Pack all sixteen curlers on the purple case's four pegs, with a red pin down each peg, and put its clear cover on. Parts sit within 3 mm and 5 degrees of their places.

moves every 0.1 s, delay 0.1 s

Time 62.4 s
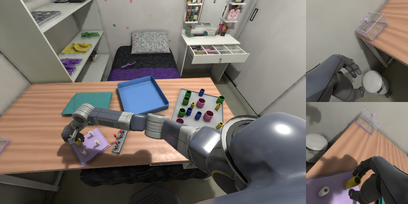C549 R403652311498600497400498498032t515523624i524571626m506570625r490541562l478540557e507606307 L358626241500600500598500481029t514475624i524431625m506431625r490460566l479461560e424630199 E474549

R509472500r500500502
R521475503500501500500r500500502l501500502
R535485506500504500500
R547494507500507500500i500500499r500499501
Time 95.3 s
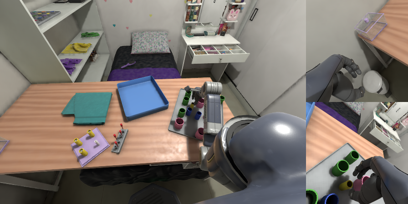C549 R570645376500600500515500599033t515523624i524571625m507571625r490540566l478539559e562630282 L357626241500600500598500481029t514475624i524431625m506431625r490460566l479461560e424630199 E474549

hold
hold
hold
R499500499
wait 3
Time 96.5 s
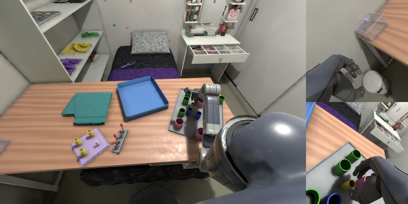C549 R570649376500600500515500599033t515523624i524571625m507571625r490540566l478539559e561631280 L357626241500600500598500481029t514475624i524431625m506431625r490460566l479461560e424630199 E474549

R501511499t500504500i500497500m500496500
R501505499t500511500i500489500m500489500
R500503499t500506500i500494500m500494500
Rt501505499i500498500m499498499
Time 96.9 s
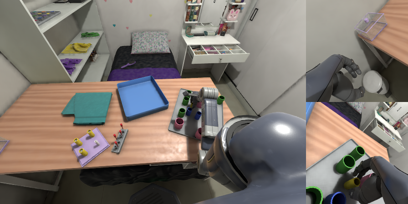C549 R570654376500600500515500599025t515527624i524568625m507567625r490540566l478539559e559632278 L357626241500600500598500481029t514475624i524431625m506431625r490460566l479461560e424630199 E474549

Rt501509498i499497499m499497499r500500497l501500498
Rt501512497i499495499m499495498
Rt501508498i499495499m500496499r500500497l501501497
Rt501507498i499494499m500497499r500500497
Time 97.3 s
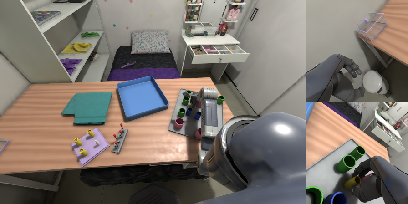C549 R570654376500600500515500599015t515533624i524564625m506562625r490540564l479539558e559632278 L357626241500600500598500481029t514475624i524431625m506431625r490460566l479461560e424630199 E474549

Rt501507498l501500498
R501499499t501506499i499495499r500500497l500500498
R501493499l500500498
R501485499r500501497l500500498
R500472499l500501498e510494511
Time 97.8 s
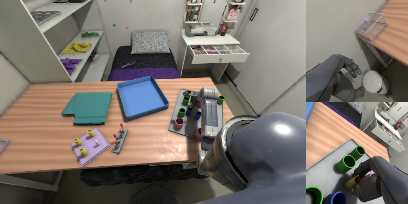C549 R570653376500600500515500599015t515532624i523564626m506562625r490540560l479540554e560632279 L357626241500600500598500481029t514475624i524431625m506431625r490460566l479461560e424630199 E474549

R499461499
R492459495
R482463491499499500500t500507498m500498500r500501499l500501499
R469475485499497500500
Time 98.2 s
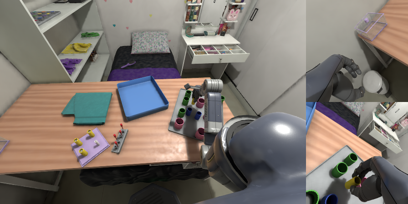C549 R568639375500600500515500599015t515532624i523564626m506562624r490541558l478541553e563630284 L357626241500600500598500481029t514475624i524431625m506431625r490460566l479461560e424630199 E474549

R458488480500493500500t500508497m500497499r500501498l500501499
R453496477500488500500t501509497i500494498r500501499
R452499477500484500500t501510497m500496498
R452500477500483501500i499493498m500496498
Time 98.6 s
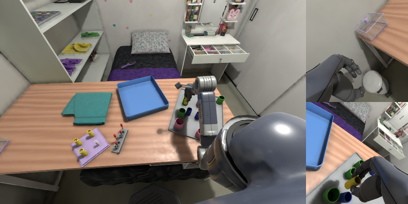C549 R552632367501600500505500600015t514533624i524564626m506562625r490542556l478542551e560631283 L357626241500600500598500481029t514475624i524431625m506431625r490460566l479461560e424630199 E474549

R452500477500482501500t501507498i499495499m500497499e494504492
R451500477499482500500e496502494
R452500477499482500500e495502496
R452499477500482501500
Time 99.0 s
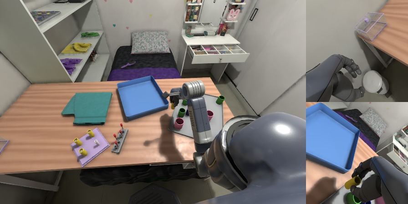C549 R530632358501600500478500598015t515533624i524564626m506562625r490543556l478542551e557633279 L357626241500600500598500481029t514475624i524431625m506431625r490460566l479461560e424630199 E474549

R452500476500482501500
R452500477500482500500
R452499477500483500500
R452499477500483501500
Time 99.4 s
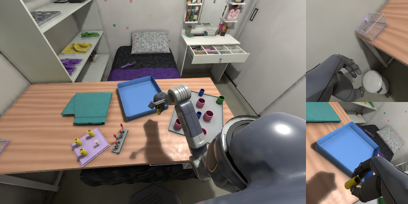C549 R509632348501600500453500588015t515533624i524564626m506562625r490543556l478542551e554633279 L357626241500600500598500481029t514475624i524431625m506431625r490460566l479461560e424630199 E474549

R452500477500482501500
R452500477500482501500e496495518
R452499477500482500500e495493522
R453499477500483500500e491492523
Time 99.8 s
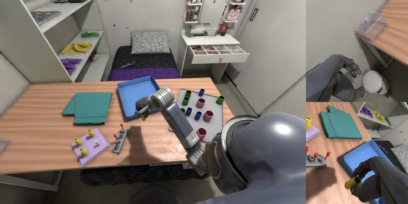C549 R487632338500600500431500572015t515533624i524564626m506562625r490543556l478542551e552632284 L357626241500600500598500481029t514475624i524431625m506431625r490460566l479461560e424630199 E474549

R452500477499483501500t502507498
R452500477499482501500t502508498
R452499477500482501500t502509498i499494498m500496499
R452499477500482501500t501511498i499493498
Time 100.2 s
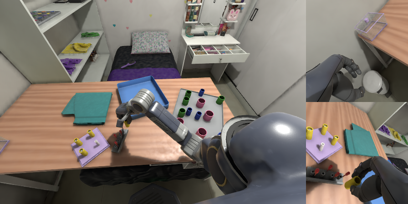C549 R465632328501600500414501551015t515533624i524564626m506561625r490543556l478542551e546628295 L357626241500600500598500481029t514475624i524431625m506431625r490460566l479461560e424630199 E474549

R452499478500482501500t501510497
R453499478500483501500t501511497
R454500478500483501500m500496498
R458504480500484501500e474484513
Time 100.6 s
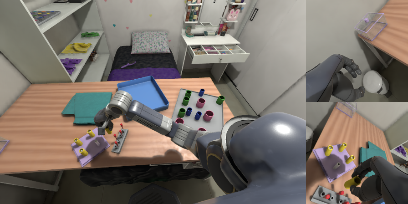C549 R444632318501600500404501526014t515533624i524563625m506561625r490543556l478542551e534621304 L357626241500600500598500481029t514475624i524431625m506431625r490460566l479461560e424630199 E474549

R464508483500487501500
R478512490500492501500
R492512496500496501500
R500508499
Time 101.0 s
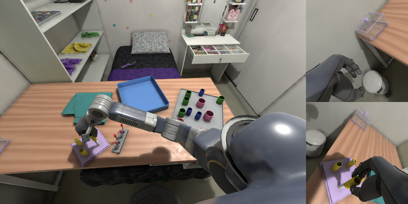C549 R429636310501600500400501507014t515533624i524563625m506561625r490543556l478542551e525616307 L358626241500600500598500481029t514475624i524431625m506431625r490460566l479461560e424630199 E474549

Rt501509497i498494498m500497499r499501499l500500499
Rt501507498i498495498m500498499
R501499500
Ri499495499l501500500
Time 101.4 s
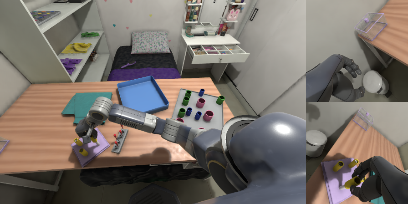C549 R428638310501600500400501506014t515533624i524563625m506561625r490543556l478542551e525617307 L358626241500600500598500481029t514475624i524431625m506431625r490460566l479461560e424630199 E474549

Rr500500501
R502499500
hold
R502499500
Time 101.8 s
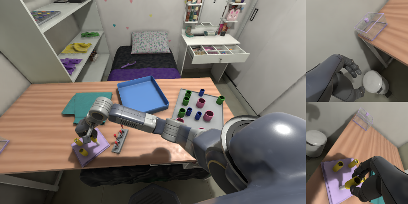C549 R428638310500600500400500506015t515533624i524564626m506561625r490543556l478542551e525617307 L358626241500600500598500481029t514475624i524431625m506431625r490460566l479461560e424630199 E474549

R502499500
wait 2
R502500500499500501500
R503501500498500503500
R503502501497500503500
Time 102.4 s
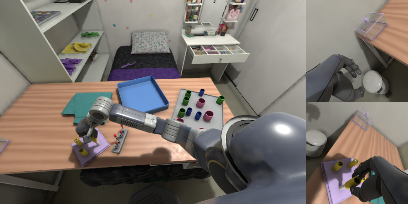C549 R428638310500600499400500506015t515533624i524564626m506561625r490543557l478542551e526617306 L358626241500600500598500481029t514475624i524431625m506431625r490460566l479461560e424630199 E474549

R503503501497500503500
R502504500
R501504499
R501505499
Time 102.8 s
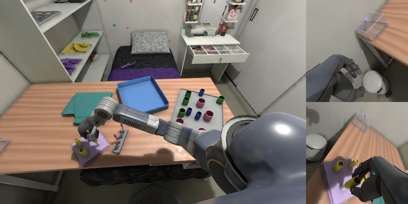C549 R429639311496600496400496506015t515533624i524564626m506561625r490543557l478542551e528619305 L358626241500600500598500481029t514475624i524431625m506431625r490460566l479461560e424630199 E474549

R502505499
R502503500
hold
hold
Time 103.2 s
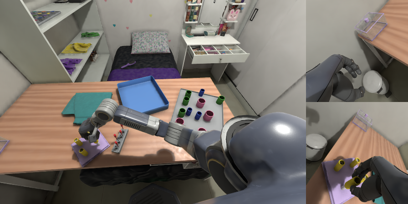C549 R429641311496600496400496506015t515533624i524564626m506561625r490543557l478542551e528620304 L358626241500600500598500481029t514475624i524431625m506431625r490460566l479461560e424630199 E474549

hold
R501504499
R501510499
R501517499
R501521500
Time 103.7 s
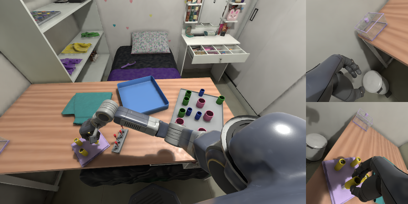C549 R428644311496600496400496506015t515533624i524564626m506561625r490543557l478542551e529620303 L358626241500600500598500481029t514475624i524431625m506431625r490460566l479461560e424630199 E474549

R501518499
R501512499500500500500t500505499i500496499m500499500
R501507499t500502500i500499500
R501503500t500499500i500501500m500501500
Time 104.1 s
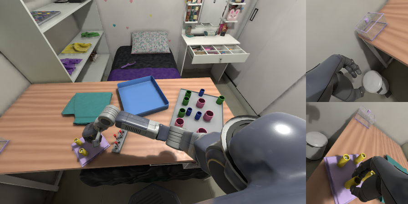C549 R428651311496600496400497506015t515532624i524564626m506561625r490543557l478542551e530622301 L358626241500600500598500481029t514475624i524431625m506431625r490460566l479461560e424630199 E474549

Rt500498500i499502500m500502500
Rt500497500i500504500m500504500
Rt500496500i500505500m500505500
Rt500493500i500505500m500506500r500498504l500498504
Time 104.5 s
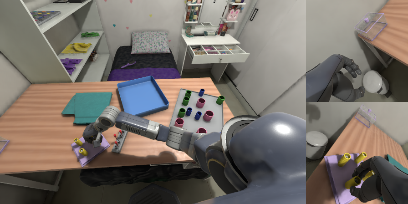C549 R428652311496600496400497506019t515530624i523566626m506563625r490543557l478542551e530622301 L357626241500600500598500481029t514475624i524431625m506431625r490460566l479461560e424630199 E474549

Rm500505500r500499504l500499503
Rr500498506l501498506
R502498499r500500504l500500503
R502492499r500500502l500500503
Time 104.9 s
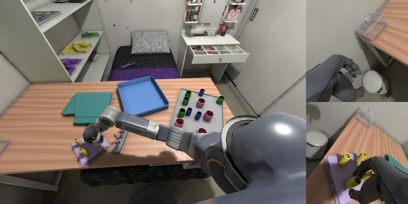C549 R428652311496600496400497506031t515524624i523571626m506570625r490542561l478540554e530622301 L358626241500600500598500481029t514475624i524431625m506431625r490460566l479461560e424630199 E474549

R502485500r500500502l500500502
R505477502
R512473504
R525479509500502500500r500499501l501500501e514500504
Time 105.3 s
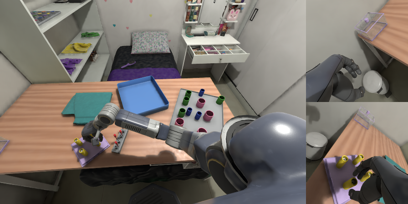C549 R429646311496600496400497506032t515523624i523571626m506570625r490541564l478540558e530621302 L358626241500600500598500481029t514475624i524431625m506431625r490460566l479461560e424630199 E474549

R538489514500505499500t500496500i500503500m500504501r500499501
R547496517499508499500t500495500i500504500m500505501
R551499519500511499500m500504500r500500501l500499501
R552500519500512499500r500500501
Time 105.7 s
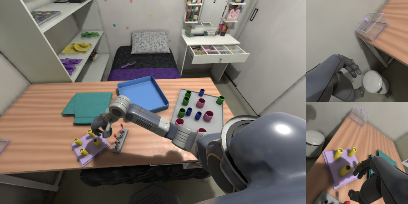C549 R444640317496600496401497513037t515521624i523573626m506573626r490540565l479540559e539624300 L358626241500600500598500481029t514475624i524431625m506431625r490460566l479461560e424630199 E474549

R552500519500512499500
R552500520500512499500
R553500520500512499500
R553500520500512498500 L501499500
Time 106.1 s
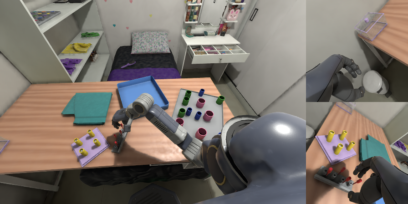C549 R466640326496600497405497531041t515519624i523575626m506575625r490540566l478539560e549631287 L357626241500600500598500481029t514475624i524431625m506431625r490460566l479461560e424630199 E474549

R552501520501512498500
R552501520501512499500e507504480
R552500519500512499500
R552500519500512499500
